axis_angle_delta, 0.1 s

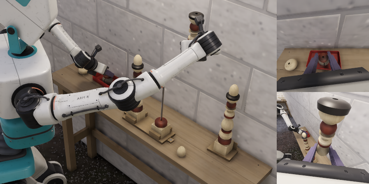R 644 -200 473, 24 76 -60, 95 -30 0, 48. L 513 373 57, 60 39 -69, 54 -84 -1, 40. Base. Camera -67 -1340 1256, 33 74 -59, 92 -39 2

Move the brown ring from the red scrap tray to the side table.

right position: 0.0 0.0 0.0; gripper: 3.8
left position: 0.0 0.1 1.1; rotation: 0.00 -0.03 1.00 0.2; gripper: 2.9
